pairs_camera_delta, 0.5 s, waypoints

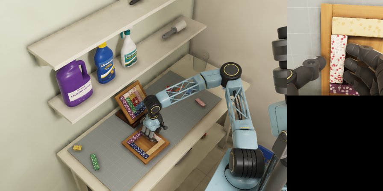R 67 235 1792, 7 67 74, -71 56 -44, 34, tips 0 -29 175, 30 28 178, 0 28 178, -30 27 178. Base. Camera 1494, -3 -70 -71

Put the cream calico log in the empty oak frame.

position x=-6 y=-10 z=-18 rotation rx=+0.1 ry=+0.1 rz=+0.0 grip=+7 thumb thumb_x=+0 thumb_y=-4 thumb_z=+0 index index_x=+0 index_y=+4 index_z=+0 middle middle_x=+0 middle_y=+3 middle_z=+0 ring ring_x=+0 ring_y=+4 ring_z=+0 | base forward=+0 left=+0 turn_left=+0.0
